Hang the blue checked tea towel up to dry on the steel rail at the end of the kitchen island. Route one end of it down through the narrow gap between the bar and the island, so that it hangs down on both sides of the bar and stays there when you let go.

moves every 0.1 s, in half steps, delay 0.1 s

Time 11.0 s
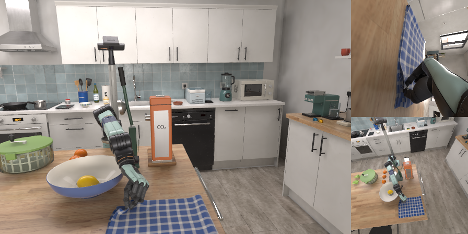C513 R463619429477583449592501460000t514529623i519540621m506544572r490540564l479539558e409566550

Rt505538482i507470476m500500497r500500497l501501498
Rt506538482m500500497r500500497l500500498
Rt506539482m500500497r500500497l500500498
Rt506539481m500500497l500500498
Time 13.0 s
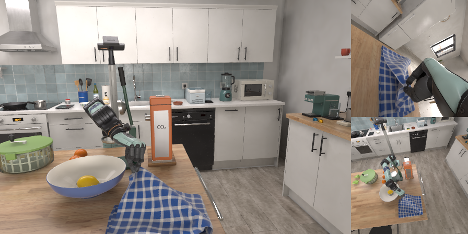C513 R468586442517592464590471467000t513531623i519540621m506545563r490543556l478542551e396557554

R514392546515492463500
R516390547516492462500
R515384551518490460500
R518382554521488460500
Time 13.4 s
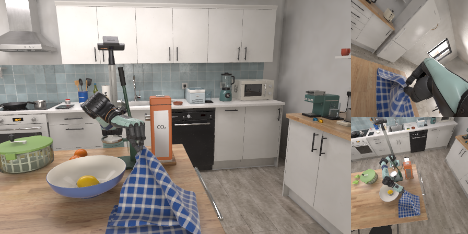C513 R471568450537589474583456467000t513531623i519539621m506545563r490543556l478542551e392554556

R513384553522488458500
R512388554525488458500
R509392552525488458500t510537481
R508394553523486460500t509517491i503489490
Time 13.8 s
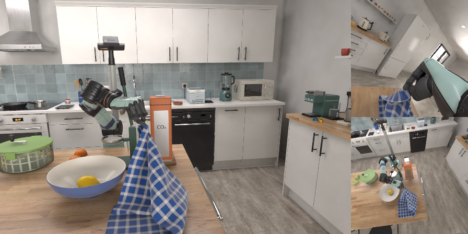C513 R474548459558580488573441466000t510553614i522524611m506545563r490543556l478542551e390552557

R505390556523486460500t508513494i502491492
R501384558522488461500t508510496i502491493
R498380561520490467500t503474512i495527514m500498511r500497510l501497509
R494378563516492474500m500498511
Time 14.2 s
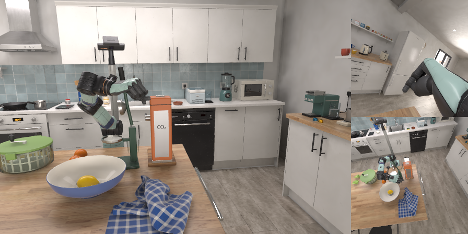C513 R476529469575566502561431462000t512558613i522526613m506545564r490543556l478542551e387549559

R489376563511494481500
R484376562t505485505
R481374563499504494500t505486505
R481374563494512501500t506489504
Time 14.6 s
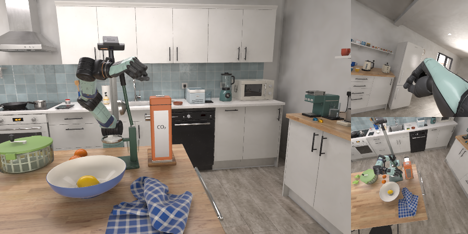C513 R474508480582557508555427460000t508542621i519539620m506543574r490540566l479539560e387543564

R481374563489522504500t506496502
R486378561485530506500t505503501i500506503
R495388556482536506500t501506500i500501501
R501402548481540507500t501505500
